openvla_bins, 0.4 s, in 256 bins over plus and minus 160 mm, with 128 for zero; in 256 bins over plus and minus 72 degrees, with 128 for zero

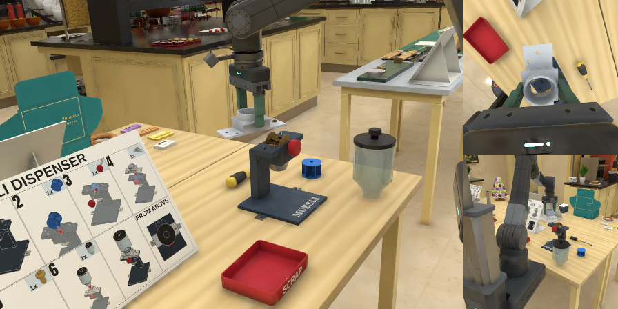R 45 -84 1061, 6 93 37, -45 -30 84, 67. Base. Camera 1325, -6 -93 -36

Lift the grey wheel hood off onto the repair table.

88 176 109 132 185 151 132 128 128 128
